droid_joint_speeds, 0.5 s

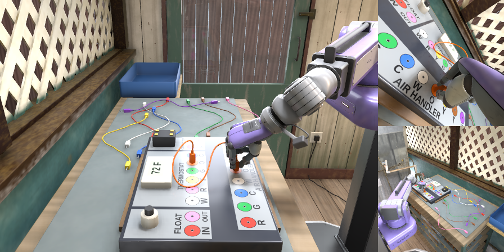R joints -47 83 29 -42 -70 54, 511 329 72, 4 -28 -96, 100 -2 4, 0, tips 10 40 121, 16 60 122, 7 33 70, -8 29 64, -17 31 57. Torso joints 686. Base. Camera 647 988 467, -2 -92 -40, -100 2 0

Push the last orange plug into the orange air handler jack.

[0.01, 0.04, -0.004, 0.01, -0.03, -0.04, 1.00, -0.008, -0.031, 0.028, -0.010, 0.033, 0.026, 0.000, 0.000, 0.000, 0.000, 0.000, 0.000, 0.000, 0.000, -0.002, 0.000, 0.000, 0.000, 0.000]
